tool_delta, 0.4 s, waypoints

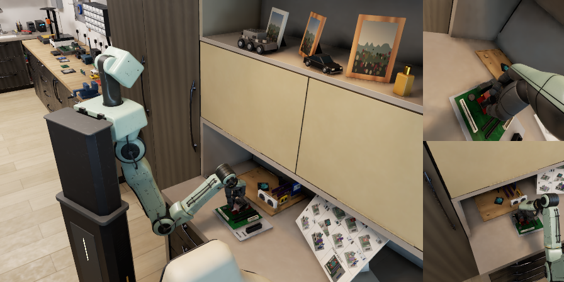R 109 1058 1363, 0 100 0, 50 0 87, 14, tips 15 32 149, 25 77 150, 8 54 84, -13 51 75. Base. Camera 1148, 0 47 88, 100 -1 0

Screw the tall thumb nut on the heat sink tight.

R500500500500500500486t492515499i509486498m500500498r500500500 B500500500
